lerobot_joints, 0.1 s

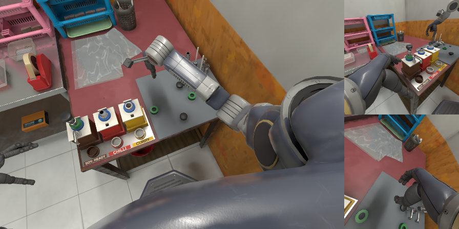R joints 23 37 -53 83 9 -74 32, 584 -121 182, 0 -1 -100, 100 -1 0, 43, tips 15 18 125, 23 76 126, 7 75 125, -10 40 66, -21 39 59. L joints 97 23 -45 80 79 -102 -50, 349 374 191, 4 -61 -79, -92 28 -26, 96, tips 15 12 123, 21 -106 124, 4 -106 125, -13 -107 122, -28 -104 102. Torso joints 698. Base. Head -22 64. Camera 91 -22 763, 40 -16 -90, -37 -93 0
{"right_j1.pos": 23.1, "right_j2.pos": 36.8, "right_j3.pos": -52.6, "right_j4.pos": 82.6, "right_j5.pos": 9.5, "right_j6.pos": -73.7, "right_j7.pos": 32.1, "right_grip.pos": 44, "right_thumb_x.pos": 15.1, "right_thumb_y.pos": 18.0, "right_thumb_z.pos": 124.6, "right_index_x.pos": 23.5, "right_index_y.pos": 75.7, "right_index_z.pos": 125.5, "right_middle_x.pos": 6.6, "right_middle_y.pos": 75.3, "right_middle_z.pos": 125.1, "right_ring_x.pos": -9.8, "right_ring_y.pos": 40.2, "right_ring_z.pos": 65.9, "right_little_x.pos": -21.3, "right_little_y.pos": 38.6, "right_little_z.pos": 59.2, "left_j1.pos": 96.6, "left_j2.pos": 23.4, "left_j3.pos": -45.1, "left_j4.pos": 80.4, "left_j5.pos": 78.9, "left_j6.pos": -102.3, "left_j7.pos": -49.8, "left_grip.pos": 100, "left_thumb_x.pos": 15.1, "left_thumb_y.pos": 12.0, "left_thumb_z.pos": 123.1, "left_index_x.pos": 21.1, "left_index_y.pos": -105.7, "left_index_z.pos": 124.2, "left_middle_x.pos": 4.0, "left_middle_y.pos": -106.2, "left_middle_z.pos": 125.3, "left_ring_x.pos": -12.5, "left_ring_y.pos": -106.9, "left_ring_z.pos": 121.5, "left_little_x.pos": -28.1, "left_little_y.pos": -104.4, "left_little_z.pos": 102.2, "t1.pos": 698.1, "forward.pos": 0.0, "left.pos": 0.0, "turn_left.pos": 0.0, "pan.pos": -21.6, "tilt.pos": 64.1}

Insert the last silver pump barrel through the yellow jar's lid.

{"right_j1.pos": 26.9, "right_j2.pos": 38.6, "right_j3.pos": -50.7, "right_j4.pos": 78.6, "right_j5.pos": 11.8, "right_j6.pos": -71.0, "right_j7.pos": 28.5, "right_grip.pos": 44, "right_thumb_x.pos": 15.2, "right_thumb_y.pos": 18.1, "right_thumb_z.pos": 124.6, "right_index_x.pos": 23.4, "right_index_y.pos": 74.9, "right_index_z.pos": 125.5, "right_middle_x.pos": 6.6, "right_middle_y.pos": 75.0, "right_middle_z.pos": 125.0, "right_ring_x.pos": -9.9, "right_ring_y.pos": 40.2, "right_ring_z.pos": 66.0, "right_little_x.pos": -21.2, "right_little_y.pos": 39.4, "right_little_z.pos": 60.0, "left_j1.pos": 96.5, "left_j2.pos": 23.4, "left_j3.pos": -45.1, "left_j4.pos": 80.4, "left_j5.pos": 79.0, "left_j6.pos": -102.3, "left_j7.pos": -49.7, "left_grip.pos": 100, "left_thumb_x.pos": 15.1, "left_thumb_y.pos": 12.0, "left_thumb_z.pos": 123.1, "left_index_x.pos": 21.1, "left_index_y.pos": -105.7, "left_index_z.pos": 124.2, "left_middle_x.pos": 4.0, "left_middle_y.pos": -106.2, "left_middle_z.pos": 125.3, "left_ring_x.pos": -12.5, "left_ring_y.pos": -106.9, "left_ring_z.pos": 121.5, "left_little_x.pos": -28.1, "left_little_y.pos": -104.4, "left_little_z.pos": 102.2, "t1.pos": 698.0, "forward.pos": 0.0, "left.pos": 0.2, "turn_left.pos": 0.0, "pan.pos": -21.6, "tilt.pos": 64.1}
